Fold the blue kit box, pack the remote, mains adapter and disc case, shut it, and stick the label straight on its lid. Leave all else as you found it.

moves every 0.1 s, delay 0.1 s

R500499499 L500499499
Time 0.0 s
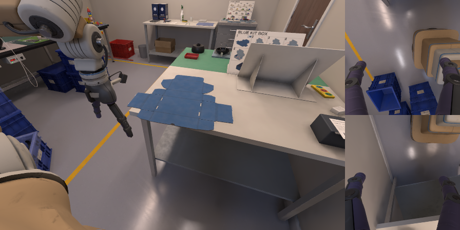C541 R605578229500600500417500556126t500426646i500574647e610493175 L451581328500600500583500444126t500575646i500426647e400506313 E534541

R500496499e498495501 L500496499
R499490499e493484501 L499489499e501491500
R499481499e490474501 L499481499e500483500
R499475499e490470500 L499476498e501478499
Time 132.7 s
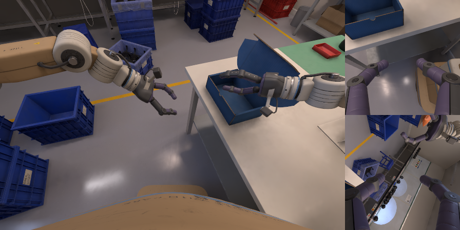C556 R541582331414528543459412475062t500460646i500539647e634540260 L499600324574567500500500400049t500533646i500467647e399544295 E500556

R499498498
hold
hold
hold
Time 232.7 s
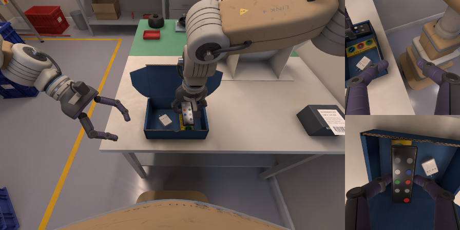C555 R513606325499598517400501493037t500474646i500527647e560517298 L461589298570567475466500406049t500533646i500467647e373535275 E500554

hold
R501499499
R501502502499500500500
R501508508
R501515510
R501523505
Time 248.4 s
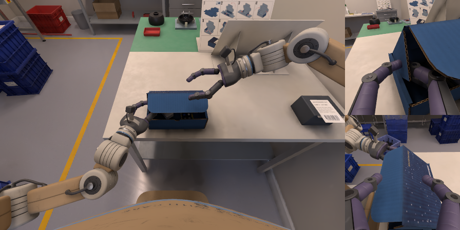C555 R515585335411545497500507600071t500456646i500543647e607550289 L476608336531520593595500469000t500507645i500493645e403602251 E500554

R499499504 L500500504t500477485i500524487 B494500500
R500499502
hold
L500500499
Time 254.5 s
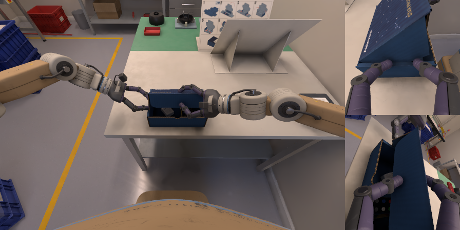C555 R507604333420544540501433575033t500493639i500543646e613567279 L472613342582557501501500400036t500527646i500474647e394555291 E500554

hold
R501517494
R502507499494496501500 L500506499i500497501
R503497504492494506500i500452486 L500505499
R502490507484494507500t500499500i500458488 L501499499500500501500
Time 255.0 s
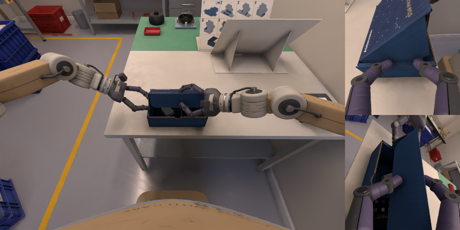C555 R507602334416541536501436577027t500490640i500534646e613566279 L472613342583556500500500400036t500527646i500475647e395555291 E500554

R502488505477495506500t500499500i500476494 L500492498501501501500t500505500i500491501
R502491501479497504500t500502499i500499499 L493479494506501498500t500516499i500480500
R501493498486498502500t500504499i500514502 L487467488513501496500t500515499i500484499
R500495497493499500500t500504498i500515502 L492464482517501494500t500508499i500493499e464496475
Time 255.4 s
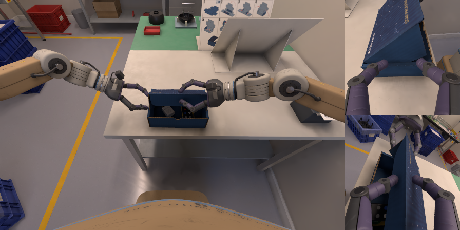C555 R507598334412543520500457590027t500486642i500530646e610562282 L470606339583555504499509400063t500540646i500460647e387554285 E500554

L504464482519501493500t500501500
Rt500501499 L519471485517501494500i500502500
L530479489515501495500
L538490494509501497500
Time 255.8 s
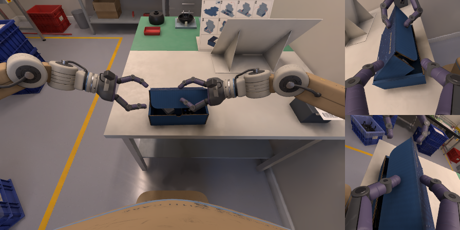C555 R507598335412544519500460591034t500488640i500539647e610562283 L476594334587546516500533406065t500541646i500460647e379555279 E500554

L540498497
L535506501501500499500t500493500i500510499
L526510502502500500500t500495500i500505500
L514509501502500500500t500495500i500505500
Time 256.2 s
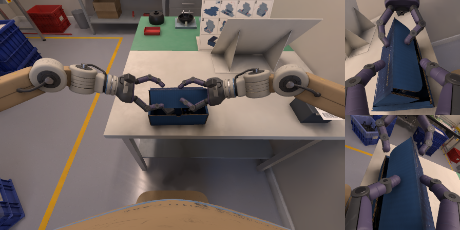C555 R507598335412544519500460591034t500488640i500539647e610562283 L490596334588544517499537407054t500536646i500465646e387559284 E500554

Rt500501500 L504505500503499500500t500497500i500505500
L500503499503499500500t500489498i500516497
Rt500493501i500504499 L499503498503500500500t500481495i500529492
R500498500499500501500t500480504i500503500 Lt500478493i500535487
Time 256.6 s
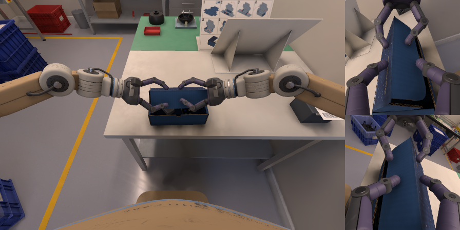C555 R507598334412544519500460592037t500486641i500539647e610562283 L492598335588543519500541409035t500525644i500474645e388561284 E500554

R500496499498500501500t500475504i500503500 Lt500506502i500496501
R503493497498500500500t500479503i500501500 Lt500512504i500486504
R509491496498500500500t500493502i500494500 Lt500514504i500481505
R526489496i500494500e517488491 Lt500509502i500491502
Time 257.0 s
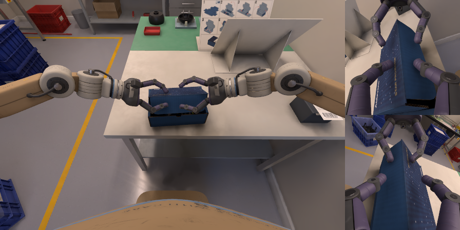C555 R509596334412544518500462593063t500461645i500541647e611561282 L492598334588543519500541409045t500532646i500470647e388561284 E500554

R543489496498500500500e526484484 Li500499500
R552492497494500499500 L501499499t500502500
R552498501489500497500t500506500i500494500 Lt500499500
R547510508484500495500t500503500i500497500 Lt500498500
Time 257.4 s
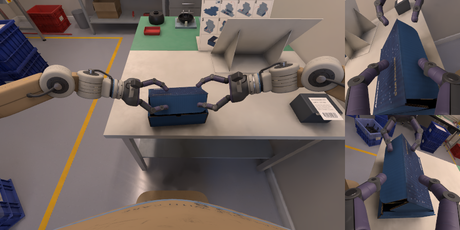C555 R529593334413547515500470595054t500464646i500535647e621554276 L491598335588543519500541409051t500536647i500469647e387561284 E500554

R537522514480500494500t500510498i500485497 Lt500497500
R517533518480501494500t500505500i500495500 Lt500496499
R499537518483501493500t500505500i500496500
R492526510490501495500t500505499i500493499 Lt500497499
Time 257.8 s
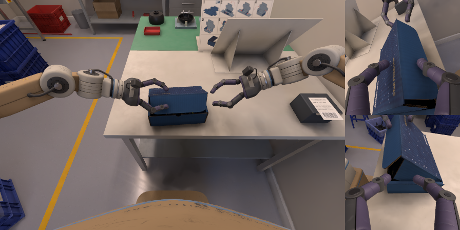C555 R538606340417555502500497600038t500472646i500527646e611552285 L491598335588543519500541409047t500533646i500469647e387561284 E500554

R495508503t500515496i500478494 Lt500497500
Rt500504499i500494499
R500499498500500499500t500496502i500507502 Lt500498500
hold
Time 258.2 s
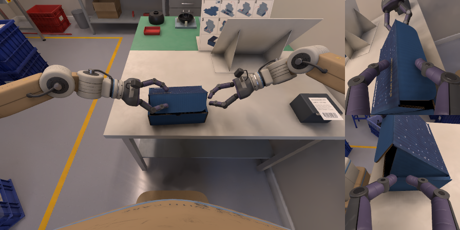C555 R537608341418557500500500600023t500479645i500518645e609552287 L491598334588543519500541409045t500530646i500469647e387561284 E500554

hold
Rt500498500
hold
R499499498
Lt500500499
hold
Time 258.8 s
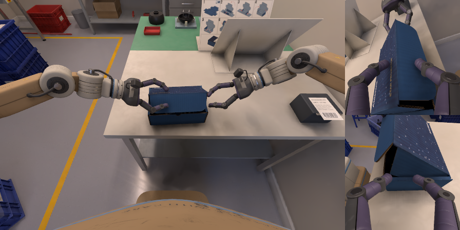C555 R537609341418557500500500600036t500473646i500526646e609552287 L492598334588543519500541409045t500530646i500469647e388561284 E500554

Lt500501500
hold
R498501502500498500500t500505500i500495500
R495505508499495500500
R494506510500495500500
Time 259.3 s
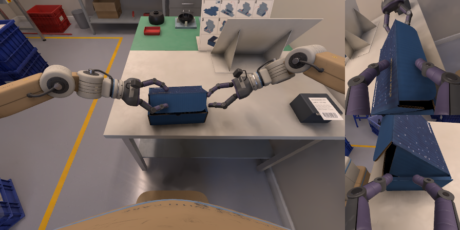C555 R536610344418557496496501600028t500478646i500522646e604551290 L492598334588543519500541409046t500531646i500469647e387561284 E500554

R496507506t500502499i500496499
R498507500t500510497i500486495 L501499499497498501500t500504500i500497500
R499506497t500504499i500494498 L504501500491494503500t500505500
R500504498t500510497i500485495 L505503501493493504500t500502500i500499500e506495506
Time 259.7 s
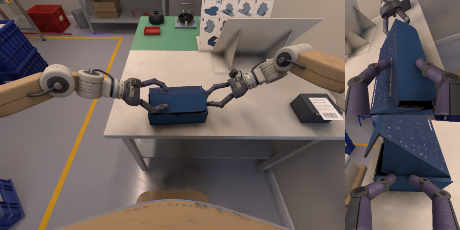C555 R535613344418557495495500600012t500484644i500513643e599551293 L492599335587546520502536407050t500534646i500467647e389560285 E500554

Rt500495502i500507503 L502503501503495503500i500501500
Rt500493503 L500503501511498502500t500497500i500505499
Rt500491504 L500503501513500501500t500489498i500516496
Rt500491503 L500502501513500501500t500484496i500524493
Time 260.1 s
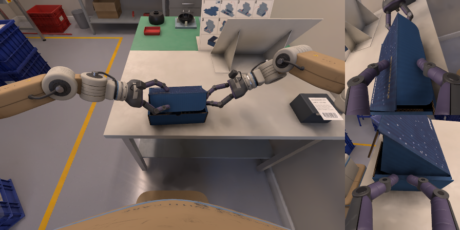C555 R535613345418557496495500600017t500484645i500517646e598551293 L493600336584546528505545411044t500532646i500471646e388561284 E500554

Rt500491503i500504502 L499502501512500501500t500477493i500532488
Rt500491502 L499502500510500501500t500482494i500527489
Rt500492502i500503501 L499502499509500500500t500486496i500520493
L499504498510499501500t500493500i500511498
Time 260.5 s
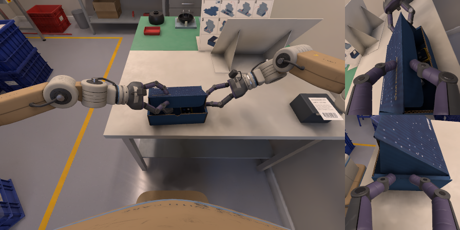C555 R535613345418557496495500600024t500479646i500519647e598551293 L493601337584542535504558419019t500520643i500484643e387564282 E500554

L500506496511498503500t500498501i500506500
L500506496509498503500t500500501i500502501
L500504498t500502501i500500501
Lt500502501i500498501
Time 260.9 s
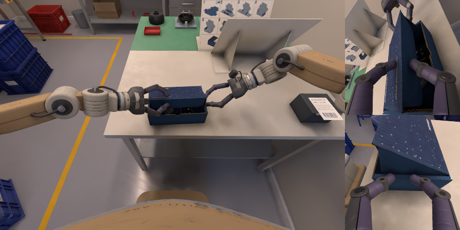C555 R535613345418557496495500600025t500479646i500520647e598551293 L493603336582541541504567426022t500521645i500483645e386567280 E500554

Lt500502501i500497501
Rt500495501 Lt500502501i500497501
Li500498500
R499502497500499499500t500497501 Lt500501500
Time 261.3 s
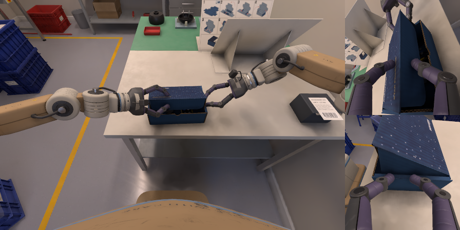C555 R535613345418557496495500600026t500477646i500520647e598551293 L493604336582541541504567426029t500524646i500479646e386567280 E500554

Lt500501500i500499500
Rt500498501 Li500499500
hold
Rt500499501 Li500499500
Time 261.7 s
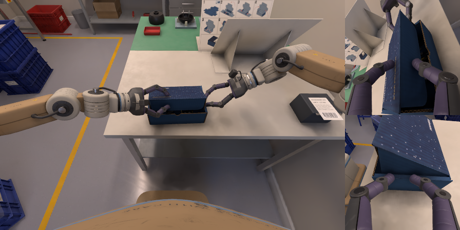C555 R535613345418557495494500600026t500478647i500520647e598551294 L493604336582541541504567426031t500525646i500478646e386567280 E500554

Lt500504500i500494500
Li500494501
Rt500499500 Lt500504501
hold
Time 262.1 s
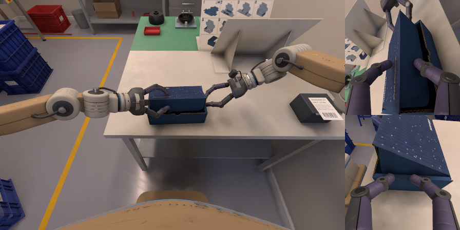C555 R535613345418557495494500600026t500478647i500521647e598551294 L493604336582541541504567426040t500529646i500473647e386567280 E500554

Ri500501500 L500500499501499501500t500499500i500504499
Rt500500501 L500504497501497503500t500491498i500513497
Rt500501500 L500507495500496504500t500485496i500521493
L500508495498497504500t500482494i500524490
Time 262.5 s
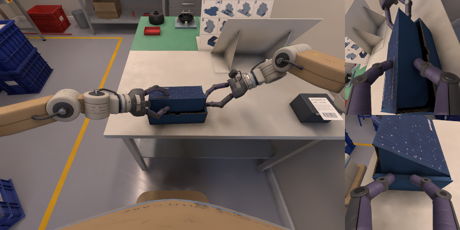C555 R535613345418557495494500600026t500479647i500521646e598551294 L493605335579543544504568426032t500526645i500478646e387567280 E500554

Ri500500501 L499507495496498503500t500489497i500517494
Lt500494499i500513497
Ri500500501 L499500497499499501500t500499501i500508499
Ri500500501 Lt500500501i500505499
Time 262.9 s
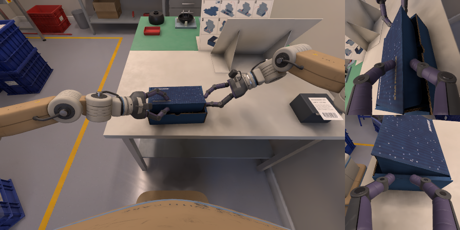C555 R535613345418557495494500600026t500478647i500520647e598551294 L492607334576547544504565424025t500522645i500480646e387567281 E500554

Rt500502500 Lt500501500i500503499
Rt500502499 Lt500501500i500502499
L500501499499500500500t500501500i500501499
L500503498496500499500
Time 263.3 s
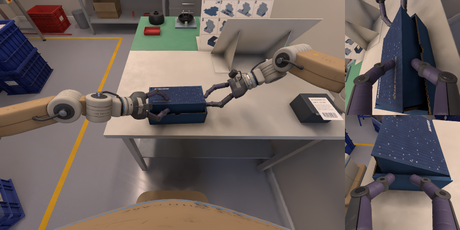C555 R535613345418557495494500600025t500479646i500520647e598551294 L492608334576547544504564424028t500524645i500479646e387567281 E500554

Rt500502499 L501501496480500498500t500501500i500501500e507487512
L501498494462500498500i500501500e514475522
L500497495467500499500i500501500
Rt500500501 L500497496483500500500i500497500
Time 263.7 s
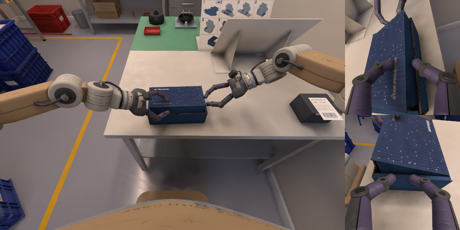C555 R535614345418557496494500600022t500480645i500519647e598551293 L493608332578558524506531405032t500525646i500476647e391561286 E500554

Rt500499501 Lt500501501
hold
Ri500501500
Ri500501500 L500500499496501500500
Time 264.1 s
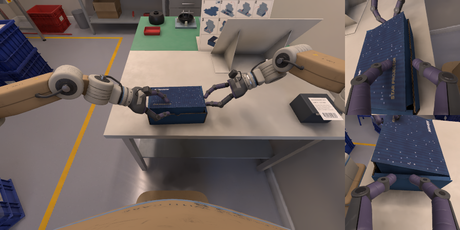C555 R535613345418557496494499600022t500481646i500519647e598551293 L493608331578559521505528404035t500526646i500474647e391560287 E500554

R499501496t500498500 L499503498490502499500
R499498496499501500500i500501500 L499504498485502499500
R501493495499502500500t500497501 L499505498483501499500t500502500i500499500
R510481487 L500505498482500500500i500500501
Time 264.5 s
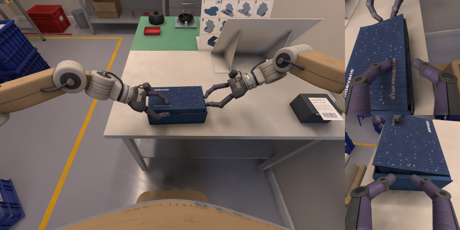C555 R535613344418557496495500600025t500479646i500521647e600551292 L493610331579561508503509400037t500526646i500473647e395559289 E500554

R520468478500501500500t500500501 L500507497481500500500i500501500
R526463473t500501500 L500506497484500500500i500501500
R527464473i500499500 L500506498487500500500
R518474480e521487485 L500504499492500500500
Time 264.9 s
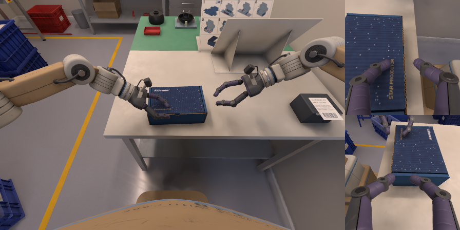C555 R546598334418558498497500600025t500479646i500520647e616548282 L492613330579561493504484401039t500528646i500473647e401559292 E500554

R506488491 L499500499
L495489498i500501500
L491475499
L489464499500500500500
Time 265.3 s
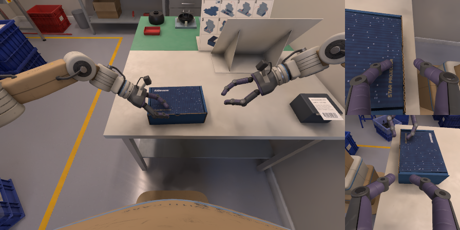C555 R547597333418557497496500600024t500479646i500520647e618545280 L490607330579561492504483402038t500528646i500473647e400556292 E500554

L488463498e489479500
L487462498
R499499498 L488464498
L492474498
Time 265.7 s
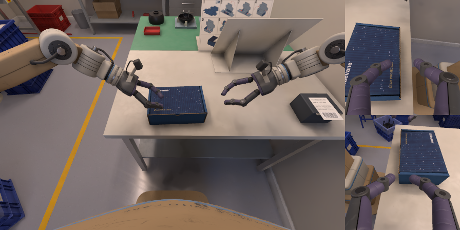C555 R547597333418557497496500600024t500479646i500520647e618545281 L486593330579561493504483402038t500528646i500473647e394548292 E500554

hold
L499497499
hold
hold
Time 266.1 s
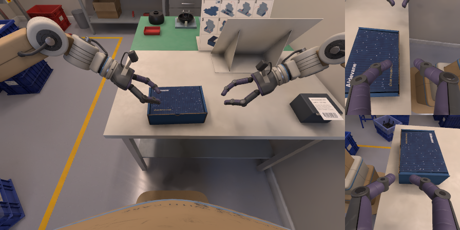C555 R547597333418557497496500600024t500479646i500520647e618545280 L485591330579561492504483402038t500528646i500473647e394547292 E500554

hold
L499499498
R499498498 L498500498
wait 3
R521502493506503509500t500499500i500501500
